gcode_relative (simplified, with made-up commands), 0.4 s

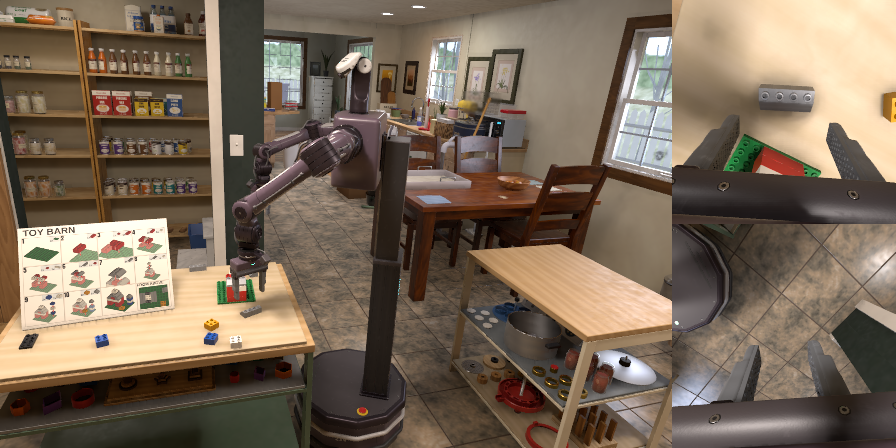R 508 -203 124, 0 0 -100, 96 -30 0, 44. L 299 502 88, 0 -1 -100, 62 78 -1, 81. Base. Camera -188 1721 789, 16 -93 -33, -98 -19 5

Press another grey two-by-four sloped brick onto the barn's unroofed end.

T1 G91 G1 X0.3 Y-0.3 Z-0.2
T2 G91 G1 X-3.9 Y5.1 Z-25.3 A0.4 B-0.3 C1.3 S81.5
